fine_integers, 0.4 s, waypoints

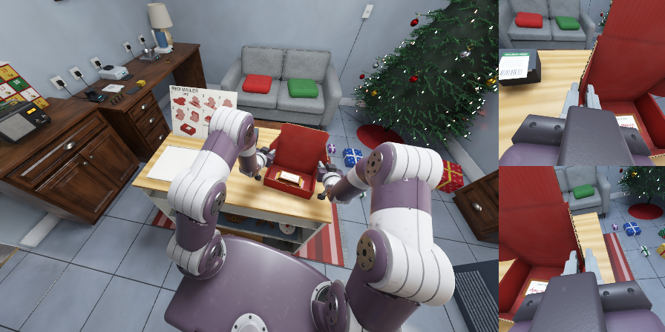R 581 -121 945, 89 19 -41, 21 -98 0, 16. L 579 127 945, 89 -17 -42, -19 -98 0, 16. Base. Head 21 52. Camera 14 27 1544, 58 22 -79, 35 -94 0
58072,-12140,94455,-25353,-2617,-16335,1581,57908,12689,94457,25508,-2472,16385,1619,0,0,0,3602,9009

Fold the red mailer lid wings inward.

57032,-9991,94279,-26649,400,-17077,0,56957,10550,94199,26656,559,17116,24,-5,-13,-1,3582,9009
